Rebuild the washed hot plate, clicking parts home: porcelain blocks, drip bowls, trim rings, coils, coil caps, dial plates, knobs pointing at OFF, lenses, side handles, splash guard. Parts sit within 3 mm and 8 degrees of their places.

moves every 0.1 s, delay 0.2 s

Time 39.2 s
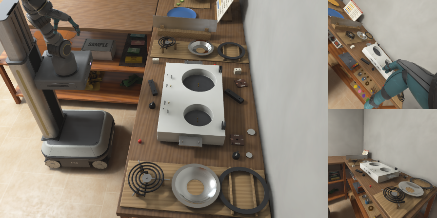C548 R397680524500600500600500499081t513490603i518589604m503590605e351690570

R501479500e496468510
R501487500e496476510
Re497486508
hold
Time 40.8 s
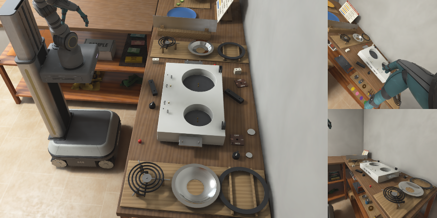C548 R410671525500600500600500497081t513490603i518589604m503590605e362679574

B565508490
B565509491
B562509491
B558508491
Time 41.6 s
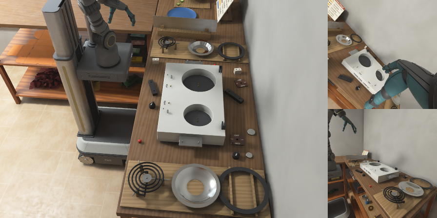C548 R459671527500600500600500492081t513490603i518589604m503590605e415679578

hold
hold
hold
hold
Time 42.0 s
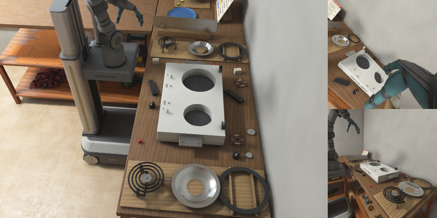C548 R463671527500600500600500491081t513490603i518589604m503590605e420679578

hold
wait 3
R502501498501501500500
R504502495502503499500
R507504490504506498500
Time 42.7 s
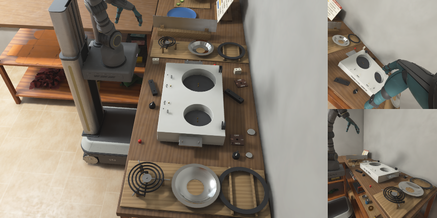C548 R463671527500600500600500491081t513490603i518589604m503590605e420679578

R512507484506509497500
R517511478508513497500
R524516472510517497500
R532521467513520497500
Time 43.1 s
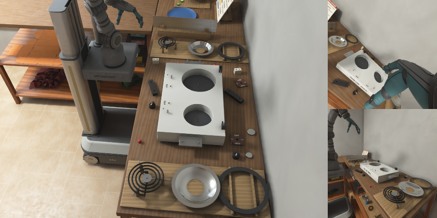C548 R464672525502600503599499486081t513490603i518589604m503590605e420680577

R541528463515523497500
R551535460517525498500
R563543461517527499500
R575552463518528500500
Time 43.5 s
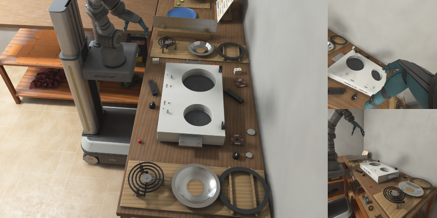C548 R475679514508598518593499464081t513490603i518589604m503590605e424684567

R586560468517529502500
R596568476515530504500
R605575487512530505500
R611580501509529506500
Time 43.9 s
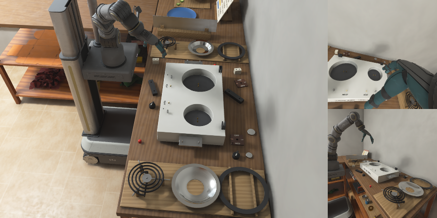C548 R494693504514594532581508442081t513490603i518589604m503590605e432690560

R615583515505527505500
R616583529501524505500
R615581544497521503500
R611577558493517501500
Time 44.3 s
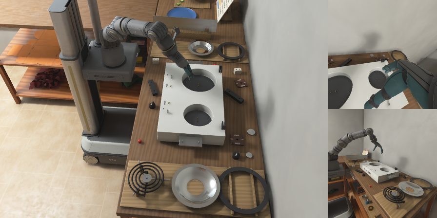C548 R531720503520590538556521420081t513490603i518589604m503590605e456702558

R604572570490514498500
R596565580488510496500
R586557588488506493500
R576549592488502491500
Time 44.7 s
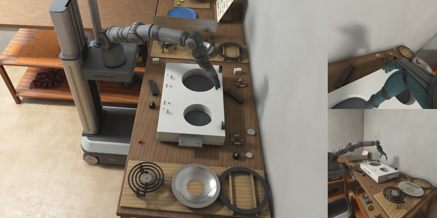C548 R565744520524593528539517410081t513490603i518589604m503590605e475713568

R566542593489499489500
R555535591491497489500
R544529585492495489500
R534523575494494491500
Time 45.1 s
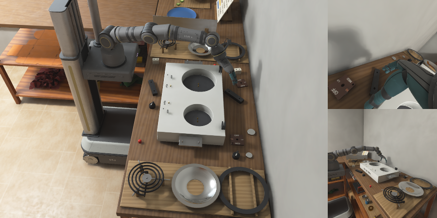C548 R589759547533593516537502407081t513490603i518589604m503590605e486722584

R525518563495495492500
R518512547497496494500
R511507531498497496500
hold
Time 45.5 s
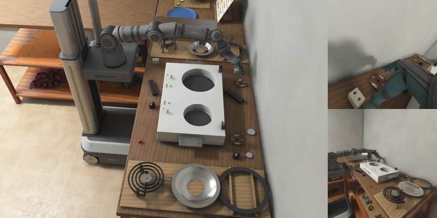C548 R600767570540591511542492410081t513490603i518589604m503590605e489728594

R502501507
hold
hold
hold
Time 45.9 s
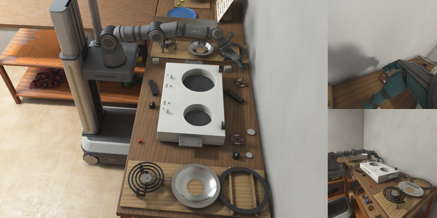C548 R602768576543590511544490411081t513490603i518589604m503590605e490729596

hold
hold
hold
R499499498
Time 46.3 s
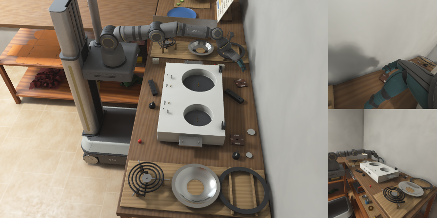C548 R602768576543590511544490411081t513490603i518589604m503590605e490729596

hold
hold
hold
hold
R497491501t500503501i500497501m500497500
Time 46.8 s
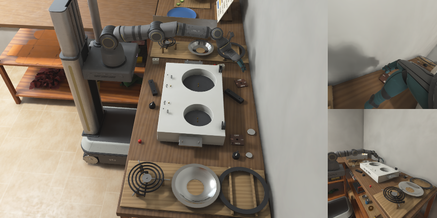C548 R602768575543590511544490411081t513490603i518589604m503590605e489728596

R493484503500501500500t500509501i500491501m500491500e495476506
R479485510499508505500t500512501i500489501m500488500
R464494516498517511500t500512500i500488500m500488500
R453503521498523515500t500511500i500489500m500488500
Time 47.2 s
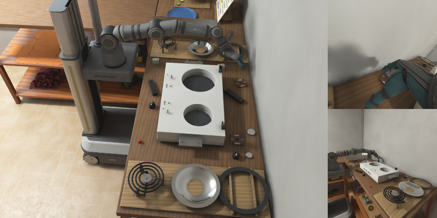C548 R600765576542590510542490410072t513497605i518581606m503582605e488723597

R449509522498524516500t500511500i500489500m500488500
R455510519499521514500t500507500i500497500m500498500
R465508515499516511500t501523497i500487499m500493499
R479505509t500503500i500497500m500496500
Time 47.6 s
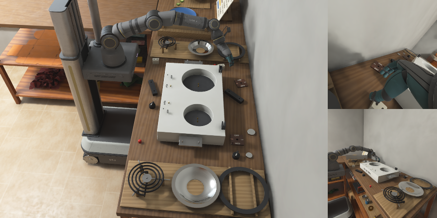C548 R585767583529596500522494403047t513509605i518569606m503569605e485715605

R489503504t501511498i500491499m500494499
Rt500493501i500502500m500499500
hold
hold
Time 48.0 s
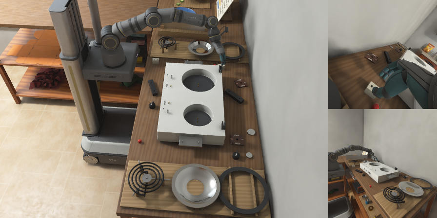C548 R580768585524597498514494401031t513520604i518562605m504565605e485714607

hold
R500507499
R499514499
R499519499500500501500
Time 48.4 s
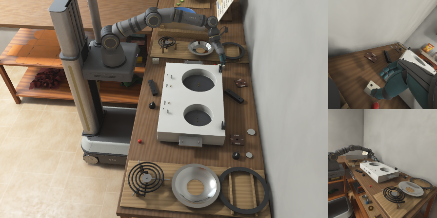C548 R580769585523597498514494401039t513514605i518565605m503566605e485715607

R499519499
R500519499
R500517499
R500513499
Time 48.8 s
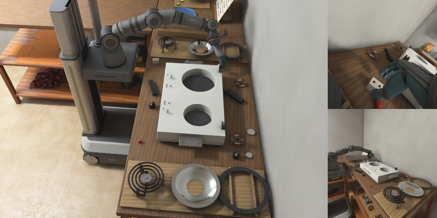C548 R580774585523597497514494401040t513513605i518565605m503566605e485716608

hold
hold
hold
hold
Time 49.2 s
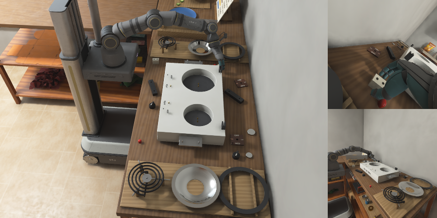C548 R580778585522597497514494401040t513513605i518565605m503566605e486718608

Rt500504500i500497500m500498500
Rt500506500i500495500m500496500
Rm500496500
Rt500505500i500495500m500496500
Rt500505500i500495500m500496500
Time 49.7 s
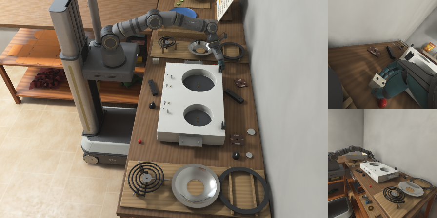C548 R580778585522597497514494401032t513518605i518561605m504563605e486718608

Ri500495500m500496500
Rt500505500i500495500m500496501
Rt499505500i500495500m500496501
Rt499500500i500497500m500495500
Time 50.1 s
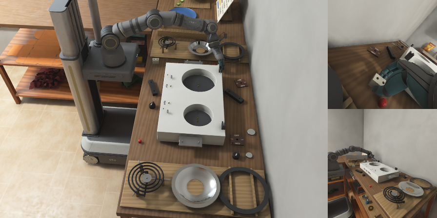C548 R580778585522597497514494401023t513522605i518556605m504559605e486718608

Ri500500499m500494500
Ri500500499m500494499
Rt501511498i500495499m500499499
Rt502519495i500490498m500498498
